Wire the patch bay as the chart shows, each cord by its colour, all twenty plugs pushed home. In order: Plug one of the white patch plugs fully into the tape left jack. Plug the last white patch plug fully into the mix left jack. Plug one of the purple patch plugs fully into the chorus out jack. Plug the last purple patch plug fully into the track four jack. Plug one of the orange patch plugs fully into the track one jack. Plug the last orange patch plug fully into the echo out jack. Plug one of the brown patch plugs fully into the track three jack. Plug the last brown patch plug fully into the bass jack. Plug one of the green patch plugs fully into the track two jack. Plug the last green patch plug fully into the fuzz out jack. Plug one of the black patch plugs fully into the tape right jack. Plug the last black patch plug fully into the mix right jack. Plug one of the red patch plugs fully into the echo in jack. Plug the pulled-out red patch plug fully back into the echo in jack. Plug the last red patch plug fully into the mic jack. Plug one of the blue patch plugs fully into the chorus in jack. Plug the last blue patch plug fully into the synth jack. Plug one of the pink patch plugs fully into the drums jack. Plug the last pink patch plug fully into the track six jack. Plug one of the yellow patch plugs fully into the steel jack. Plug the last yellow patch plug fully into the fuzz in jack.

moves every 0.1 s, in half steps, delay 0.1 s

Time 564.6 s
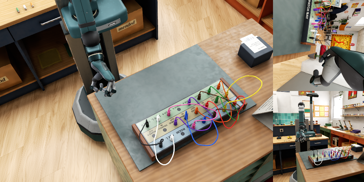C553 R439732419460567438584500445019t517523607i517571608m506543574e425618509

R455500480499510502500
hold
R492500497500502500500
hold
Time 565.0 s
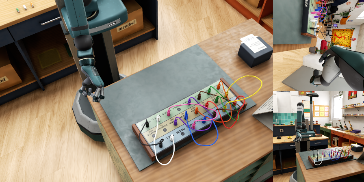C553 R432732416456567440580500441019t517523607i517571608m506543574e423618507

hold
hold
hold
hold
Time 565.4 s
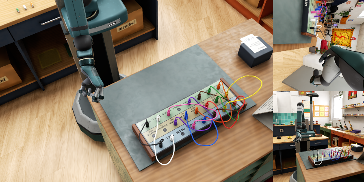C553 R432732416456567440580500440019t517523607i517571608m506543574e423618507

hold
hold
hold
hold
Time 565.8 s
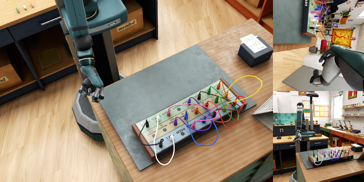C553 R432732416456567440580500440019t517523607i517571608m506543574e423618507

hold
hold
hold
hold
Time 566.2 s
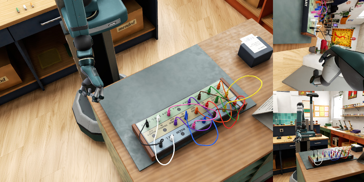C553 R432732416456567440580500440019t517523607i517571608m506543574e423618507

done
